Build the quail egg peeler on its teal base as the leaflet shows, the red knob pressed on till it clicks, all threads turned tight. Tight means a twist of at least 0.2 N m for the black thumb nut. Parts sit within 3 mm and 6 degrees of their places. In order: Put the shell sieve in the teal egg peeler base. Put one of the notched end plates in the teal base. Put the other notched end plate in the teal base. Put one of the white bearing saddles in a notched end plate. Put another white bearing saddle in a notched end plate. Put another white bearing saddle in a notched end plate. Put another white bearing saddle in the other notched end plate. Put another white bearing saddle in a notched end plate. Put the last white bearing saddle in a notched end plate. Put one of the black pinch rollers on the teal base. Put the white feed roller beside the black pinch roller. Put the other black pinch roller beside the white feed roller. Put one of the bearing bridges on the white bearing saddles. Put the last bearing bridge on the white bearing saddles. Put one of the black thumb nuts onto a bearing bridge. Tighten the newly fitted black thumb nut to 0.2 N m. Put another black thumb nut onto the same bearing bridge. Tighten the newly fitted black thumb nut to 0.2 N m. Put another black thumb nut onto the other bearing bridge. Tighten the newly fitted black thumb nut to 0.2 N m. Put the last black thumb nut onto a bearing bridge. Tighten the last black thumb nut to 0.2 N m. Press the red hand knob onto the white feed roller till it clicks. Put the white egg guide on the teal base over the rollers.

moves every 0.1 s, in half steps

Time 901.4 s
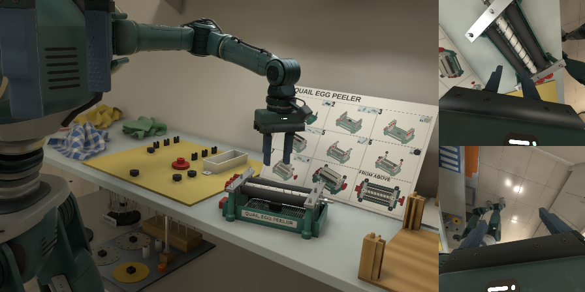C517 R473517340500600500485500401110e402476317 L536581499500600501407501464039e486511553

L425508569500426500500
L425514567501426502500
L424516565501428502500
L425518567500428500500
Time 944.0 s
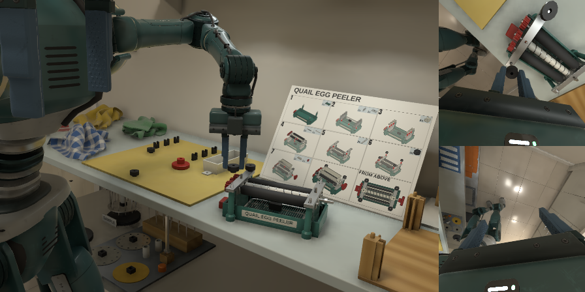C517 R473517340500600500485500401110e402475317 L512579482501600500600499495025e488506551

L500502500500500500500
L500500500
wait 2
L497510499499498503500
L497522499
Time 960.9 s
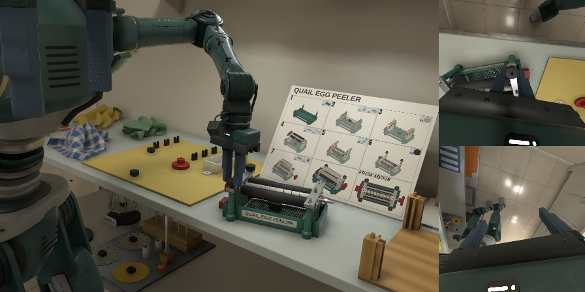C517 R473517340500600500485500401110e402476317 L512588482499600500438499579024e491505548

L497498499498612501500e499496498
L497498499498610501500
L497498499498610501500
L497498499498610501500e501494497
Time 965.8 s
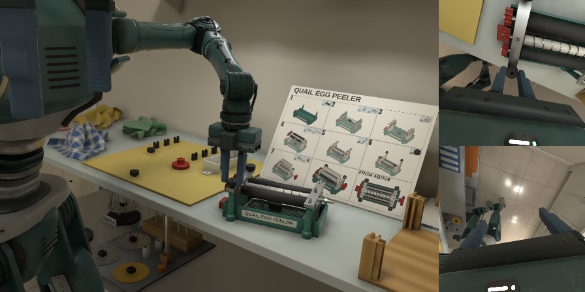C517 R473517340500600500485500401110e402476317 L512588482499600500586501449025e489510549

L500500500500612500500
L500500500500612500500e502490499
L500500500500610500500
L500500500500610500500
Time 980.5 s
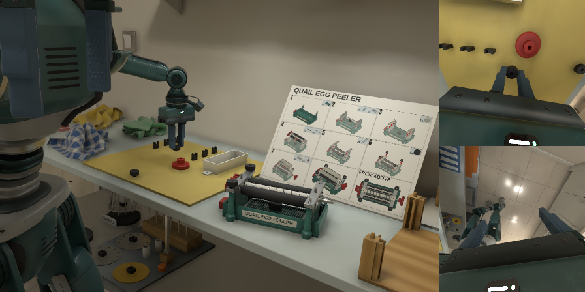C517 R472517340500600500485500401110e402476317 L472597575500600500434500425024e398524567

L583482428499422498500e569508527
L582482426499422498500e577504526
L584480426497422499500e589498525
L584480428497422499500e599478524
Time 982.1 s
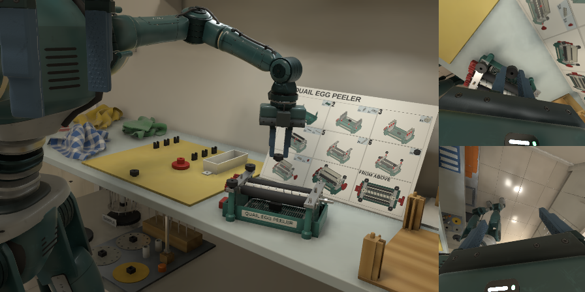C517 R473517340500600500485500401110e402476317 L544581512499600500600501503024e483504555

L582482426499424498500e575486416
L580482427500424500500
L579482432499428498500
L569490439499434498500
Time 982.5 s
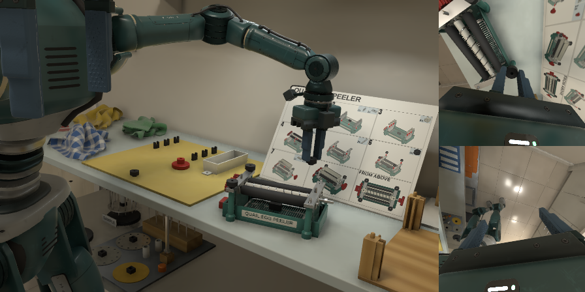C517 R473517340500600500485500401110e402476317 L561577497499600500584501554024e498502536

L544504461499456498500
L521518485502482499500
L506516498500496500500
hold
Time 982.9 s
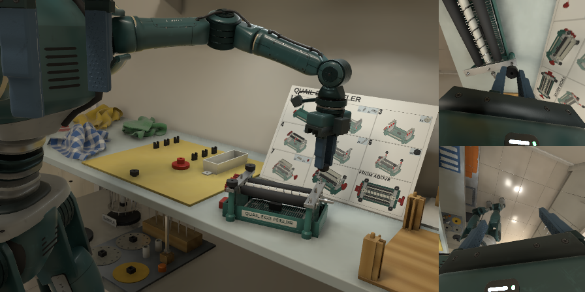C517 R473517340500600500485500401110e402476317 L565579493499600500575501566024e503505528

hold
hold
hold
L498510501501500497500
L498520501
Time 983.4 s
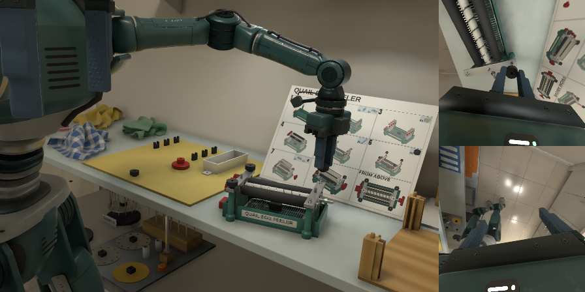C517 R473517340500600500485500401110e402476317 L565580493500600500575500566024e502505528

L498522501499500498500
L500520500
L500518500
L500516500
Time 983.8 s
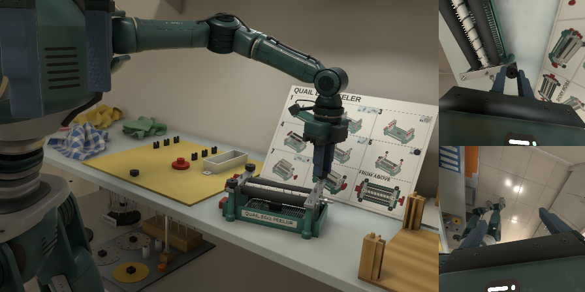C517 R473517340500600500485500401110e402476317 L565585493501600500575500566024e502507529

L499514498
L499514498
L500508500
hold
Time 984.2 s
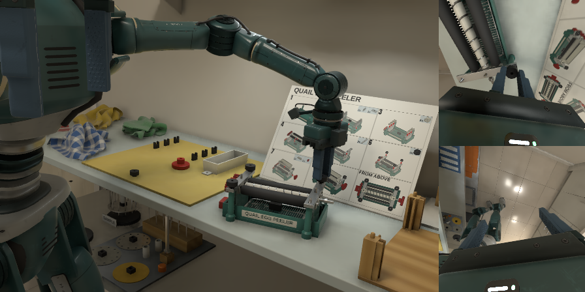C517 R472517340500600500485500401110e402476317 L565586493501600500575500566024e503508528

hold
L500508500500546500500e503502497
L500508500503592501500e501500496
L500508500503608501500
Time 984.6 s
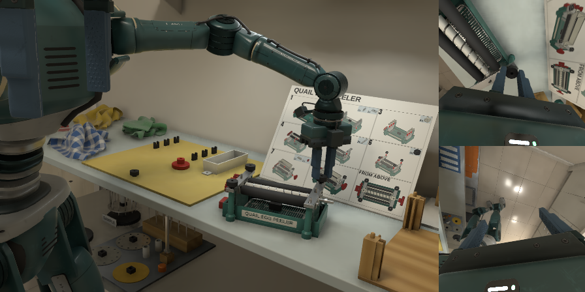C517 R472517340500600500485500401110e402476317 L565586493501600500596499528024e503508528

L500508500502610499500
L500506500500610500500
L500506500501612502500e498506501
L497506499503612501500
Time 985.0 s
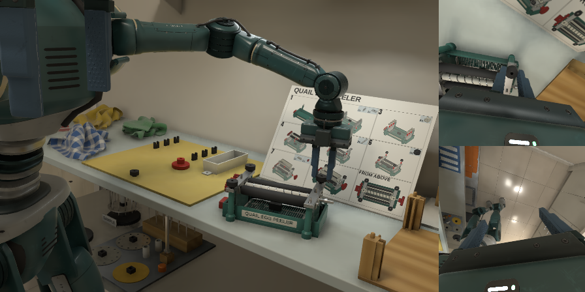C517 R472517340500600500485500401110e402476317 L565587493501600500586499450024e503510529

L497506499502612499500
L498506501501612502500e498508501
L498506501501610502500
L498506501503612501500
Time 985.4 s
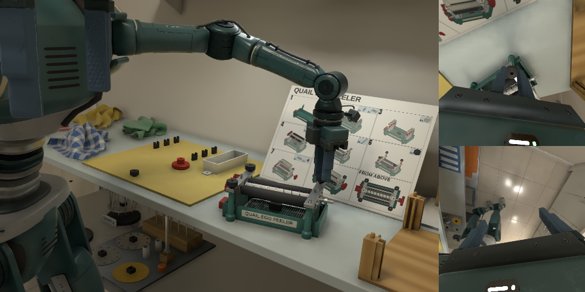C517 R472517340500600500485500401110e402476317 L565587493501600499522499402024e502511529

L498506501503612501500e500504500
L498506501503612501500
L498506501503612501500
L498506501503612501500e498504501
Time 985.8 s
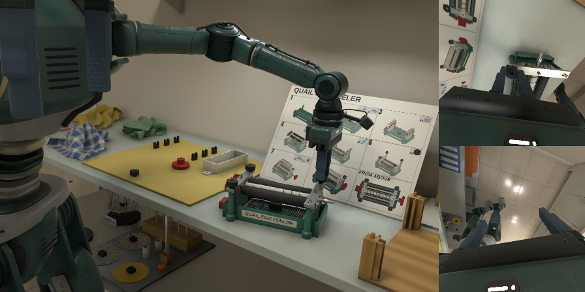C517 R472517340500600500485500401110e402476317 L565587493501600499451500413024e502512529

L498506501503610501500
L499506503502612499500
L499506503502612499500e499502503
L499506503502610499500
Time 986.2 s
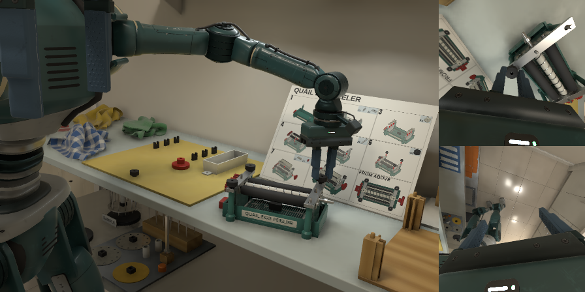C517 R472517340500600500485500401110e402476317 L565587493500600499401500486024e502513529

L499506503504610499500
L499506503504612499500e502504499
L499506503502612499500
L499506503502612499500
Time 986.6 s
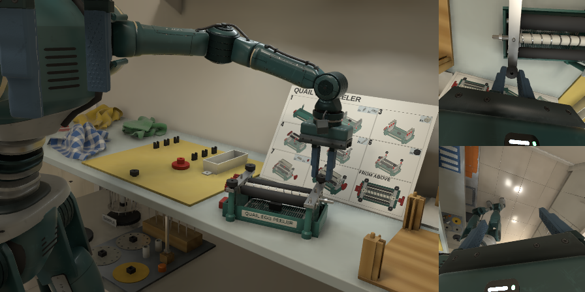C517 R472517340500600500485500401110e402476317 L565587493501600499422501563024e502514530

L501506502503612501500e499504498
L501506502503612501500
L501506502502610499500
L501506502502610499500e502502499
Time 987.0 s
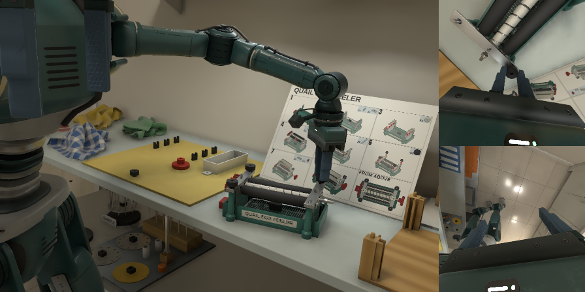C517 R472517340500600500485500401110e402476317 L565587493501600499494501600024e502515530

L501506502502604499500
L500504500502566499500
hold
hold
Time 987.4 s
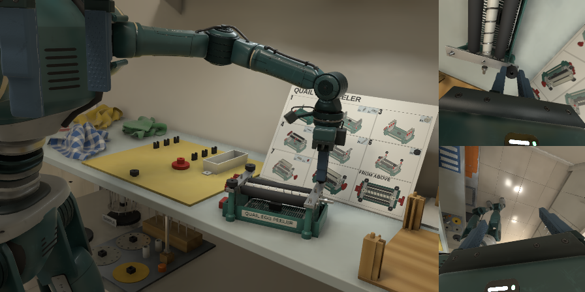C517 R472517340500600500485500401110e402476317 L565587493501600500532500595024e502515530

hold
L500504500500456500511
L500504500500410500500e501496497
L501504502500392500500
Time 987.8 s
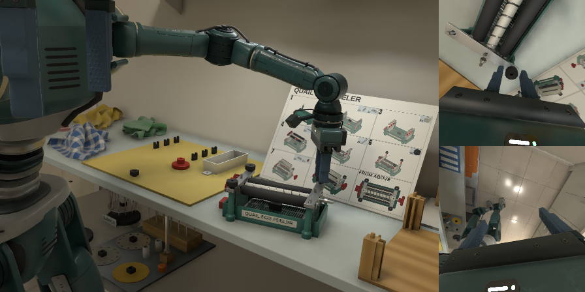C517 R473517340500600500485500401110e402476317 L565587493501600500490500599035e502515530

L502500499500390500500
L500500500500390500500e501496497
L500498500500390500500
L500500500498390501500
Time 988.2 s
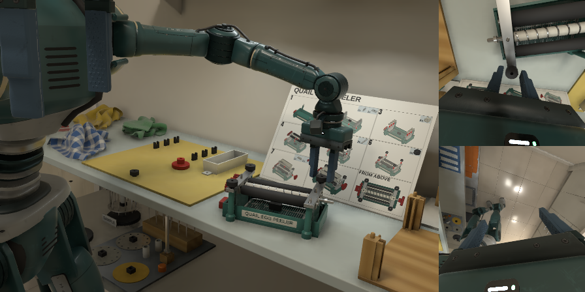C517 R473517340500600500485500401110e402476317 L565587493500600500420500560035e502514530

L500502500498390501500e498494501
L499500503500390500500
L500498500500390500500
L500500500500390500500e501494497
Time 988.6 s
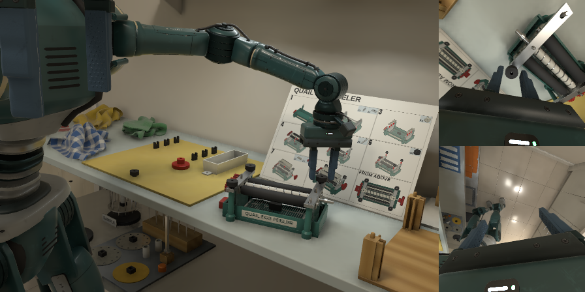C517 R472517340500600500485500401110e402476317 L565587493500600500402500483035e502513530

L500500500500390500500
L500498500497390499500
L500500500497390499500e501494502
L500502500500390500500
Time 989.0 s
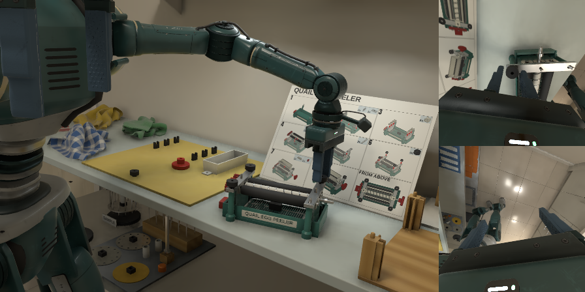C517 R472517340500600500485500401110e402476317 L565587493501600500446500416035e502512530

L499500498500390500500
L500500500498388501500
L501500502498390501500e503494497
L501500502498390501500
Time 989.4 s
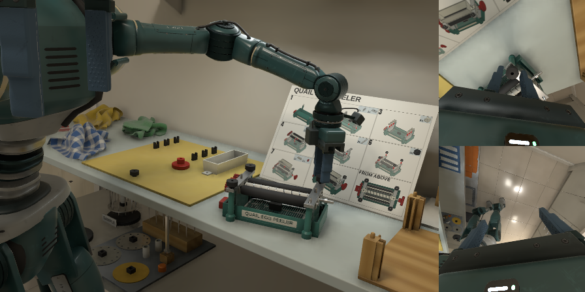C517 R473517340500600500485500401110e402476317 L565587493500600500525500403035e502512529

L500500500500390500500
L500500500500390500500e500494500
L500500500499390498500
Re501500502 L500500500497392499500e499490498
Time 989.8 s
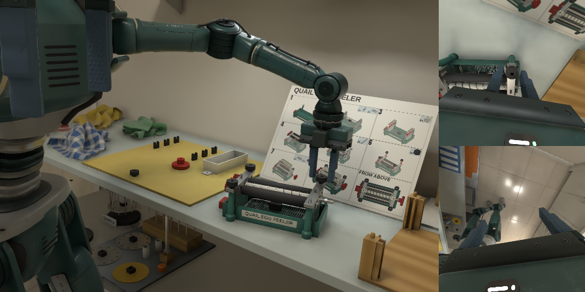C517 R473517340500600500485500401110e402475317 L565587493501600500588500453035e503510529

L499502498498392501500
L501498497500390500500
L500498500500390500500
L500500500499390498500e499488498
